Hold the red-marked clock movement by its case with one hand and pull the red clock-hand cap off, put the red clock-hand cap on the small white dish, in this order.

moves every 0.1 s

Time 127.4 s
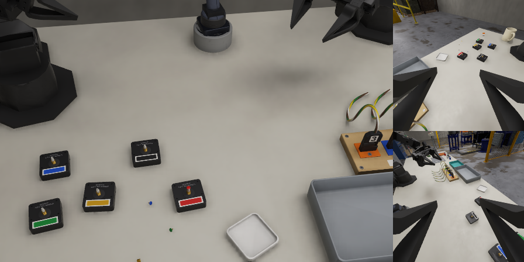C548 R455600409585547475466511407066 L556615410442550436423492563066

R501495500499500499500 L500490499498500501500
R503498495495496502500 L497491497495503497500
R507503488489490506500 L494492494490509491493
R512509478480481511500 L488494489483516482500
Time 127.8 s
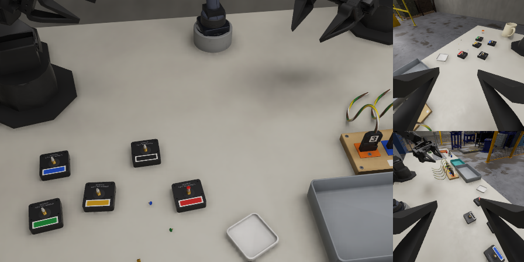C548 R456601407584549477471503404066 L555616409442551437427501568059

R516514470472474514500 L482495485478523475496
R519517465467468515500 L478496482475527471500
R520519462465465514500 L476496482473530469496
R521520461464463513500 L475496482472531469500
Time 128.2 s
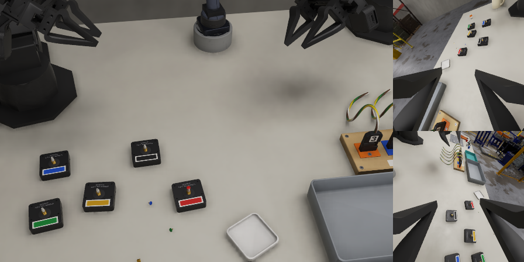C548 R461610396580558488511466407066 L550618405441555441458541581051

R521521461463462511500 L474496482471532470496
R522522462463461509500 L473497482471532470500
R522522463462460507500 L472497482471533471495
R523523463461459505500 L472497482471533471500
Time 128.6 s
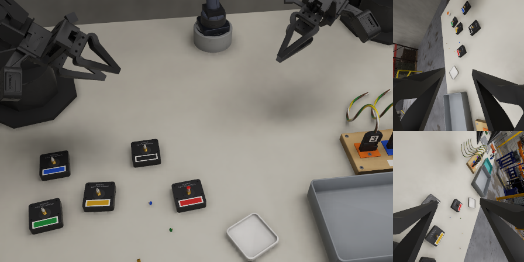C548 R467619385576565498552436443066 L542621399441560446508571569042

R523523464460458503500 L472497482470534471496
R524525465460457502500 L473497483470534472500
R524526465459457500500 L473497484470535473496
R524527467459456499500 L473497484470535473500
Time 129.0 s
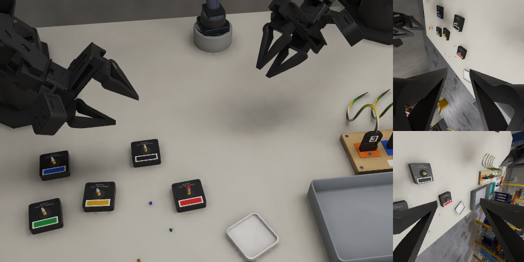C548 R474630374573568506568427508066 L535625394441563450556577532034

R524527468459456498500 L474497484470536474496
R525528469458456497500 L473497484469536474500
R525529470458455495500 L472496485469536475495
R525530473458454494500 L471496486469536475500
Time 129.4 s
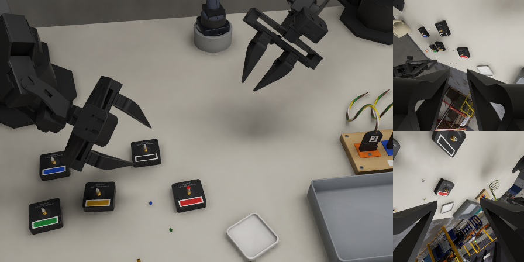C548 R480641366570570511544444571066 L528628389442566453580556480025

R524531475458454494500 L471496487469537475500
R523529480461457494500 L473495488471534478500
R522525485466463494500 L476494489475529482497
R519519490474471494500 L480492491480523486500
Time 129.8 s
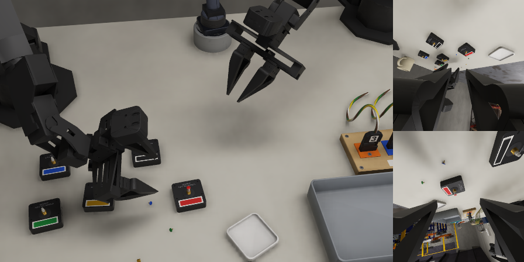C548 R486653361568572515499479598066 L521631386443569455575523439022

R516512493481479495500 L484490493485517491500
R512504494488486496500 L488488496489511495500
R509498495 L492486497
R507494496496497498500
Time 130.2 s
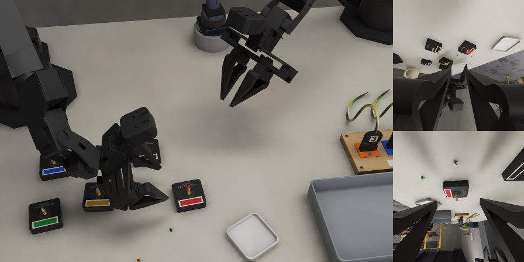C548 R488657360567572517484491598066 L518632385443570456569511429022

hold
R505493497
R508500497
R513512497498500500500
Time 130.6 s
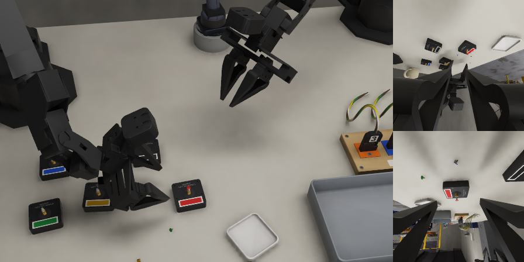C548 R489658360567572517484491598066 L518632385443570456569511428022

R518520498
R521522499497501501500
R521518499
R519512498
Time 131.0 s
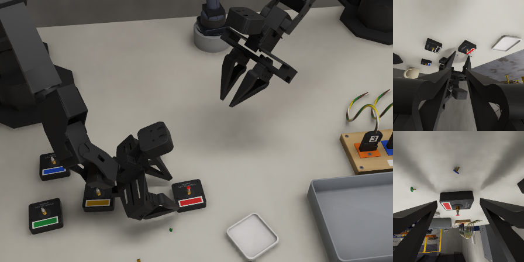C548 R493667361565574516485491598066 L518632385443569456569511428022

R515505497497500499500
hold
hold
hold
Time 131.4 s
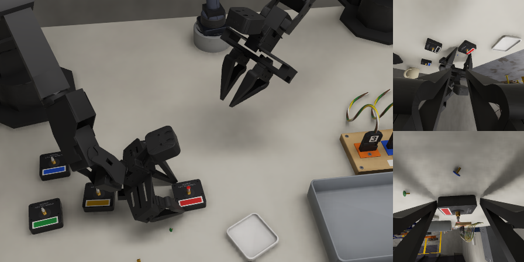C548 R495669361565575516485492599066 L518632385443569456569511428022

R506493496498499498480
hold
hold
hold
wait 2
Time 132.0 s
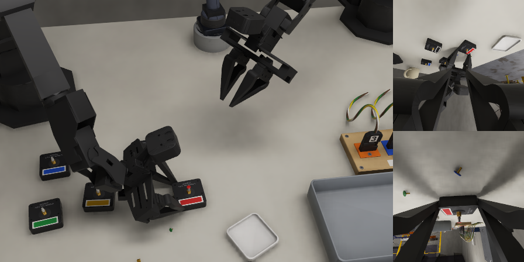C548 R495669361565574516485492599055 L518632385443569456569511428022

R507483497497505498500 L495489496
R508473500496510499500 L494493492498501502500
R511461507496515499500 L493498487
R514452516495518498500 L492501483499500503500
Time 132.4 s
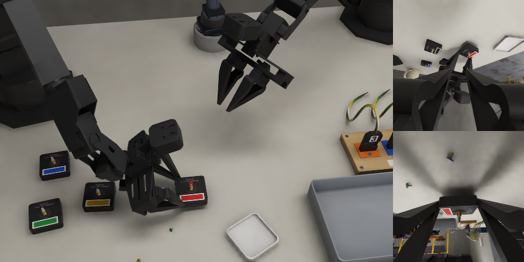C548 R496664362565575508497493600055 L517635384443570457568511428022

R518456526496518497500 L493503480
R520463533498516497500 L493504479
R521473534499513497500 L493501481
R518480530500511497500 L492498484498500503500
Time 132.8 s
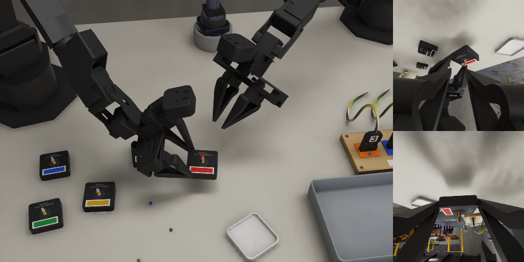C548 R502656372566575496515493599055 L515641379443570458568513428022

R514485522500508498500 L492493487
R510488515500506498500 L494490489
L496487491497500503500
hold
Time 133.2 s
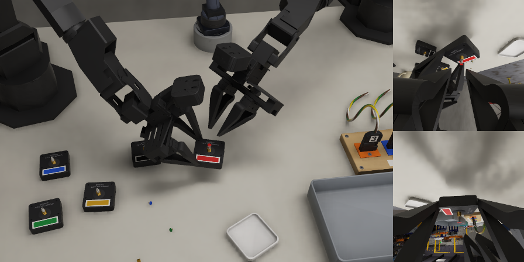C548 R505656377565575493521491597055 L513643377442570459568514428022

hold
hold
L498488489496499504500
L496492484496499505500
L495494482
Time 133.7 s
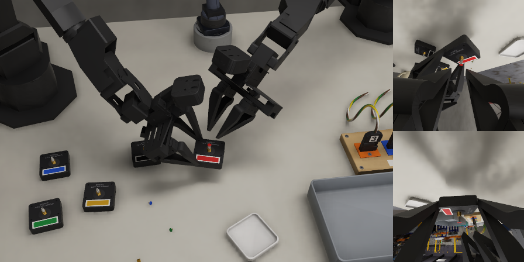C548 R505656377565575493521491597055 L512645376441569458568514428022

L494493483496499505500
L494491486
L494489489
L496487491
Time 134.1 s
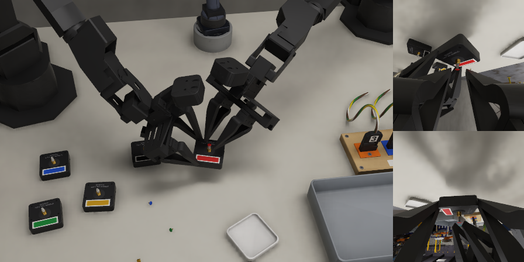C548 R505656377565575493521491597055 L511648373440568457568515428022

hold
L498483494
hold
hold
L498484496498500503500
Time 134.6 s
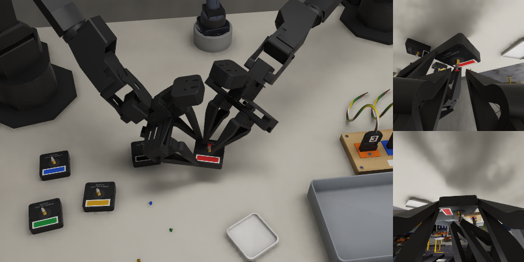C548 R505656377565575493521491597055 L511648373440568457568515428022

L498484498499501503500
hold
L499484497
hold
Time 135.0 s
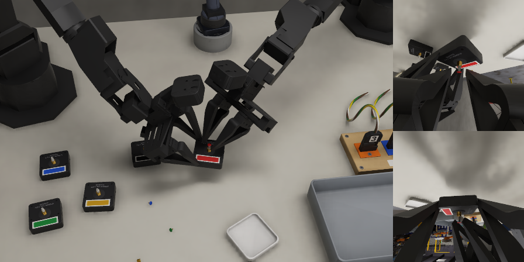C548 R505656377565575493521491597055 L510649373439568459567516428022

hold
L500483495497499502484
hold
hold
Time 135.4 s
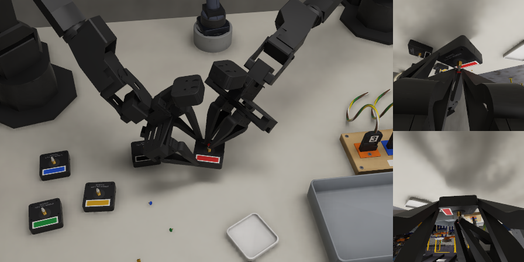C548 R505656377565575493521491597055 L510649373439568459567516428006

hold
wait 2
L499483495497499503497
hold
hold
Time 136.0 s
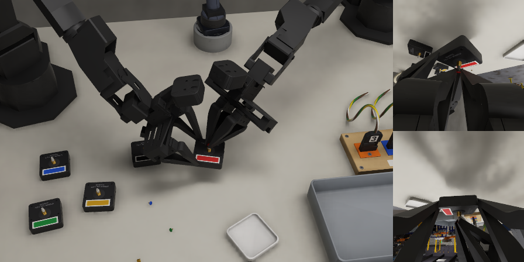C548 R505656377565575493521491597055 L510648373439568459567516428005

L499483496498500502505
hold
hold
L499483495497499503500
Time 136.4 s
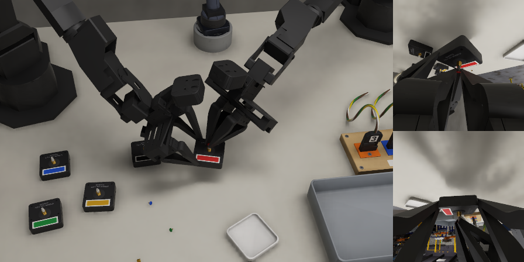C548 R505656377565575493521491597055 L510648373439568459567516427006

hold
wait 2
R502495501499500499500 L500472496496499503500
R502501501500499500500 L500461496495499504500
R502503502 L501455496
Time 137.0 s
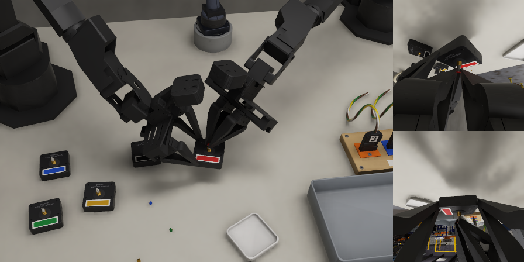C548 R505656377565575493521491597055 L510648373439568459567516428006

L502450495494499505500
R501503501 L502445494
L502440494
R500503500500500501500 L502437493492499507500
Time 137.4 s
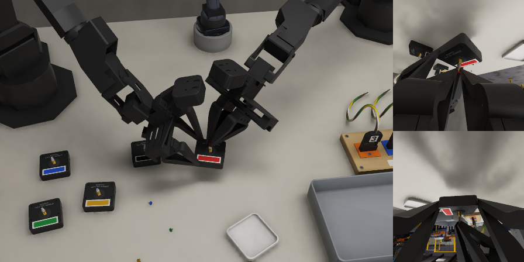C548 R505657377565575493521491597055 L511647374440569459567516428006

R500503500 L501436493
L501448493
L501457495
R502497500 L501460495495499505500
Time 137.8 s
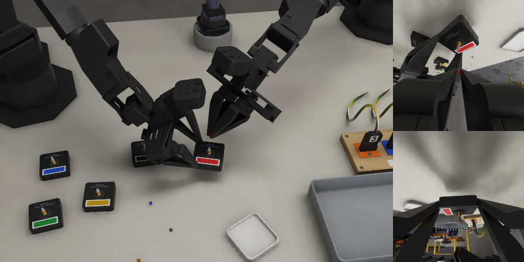C548 R504658377564576493521491597055 L511642373439567458567516427006

hold
R501496499499500499500 L502462493
R499495495499498499500 L507469484494496505500
R496493489498495499500 L515476473494494505500
R492491480498492498500 L524482458493490505500
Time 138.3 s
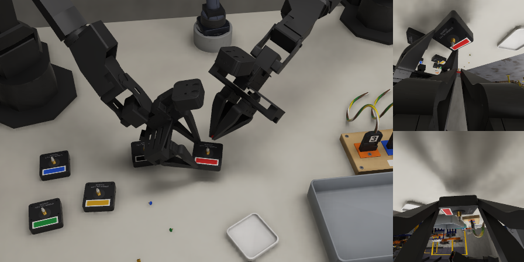C548 R503659377564577496517491598055 L513640370439565455568516429006

R489489472497490498500 L531489447493488505500
R488490467498489497500 L535498442493487504500
R487493466498488497500 L534501441493487504500
R488497467498487497500 L531506444492488504500
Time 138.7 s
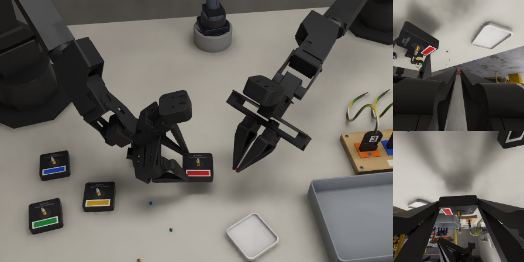C548 R498658369565576503504492600055 L523645353444562445577515438006

R489501469499487497500 L527510449492489504500
R492505474500487497500 L520512458493491503500
R495507480500489497500 L514510467494493503500
R498506487500491498500 L507505477
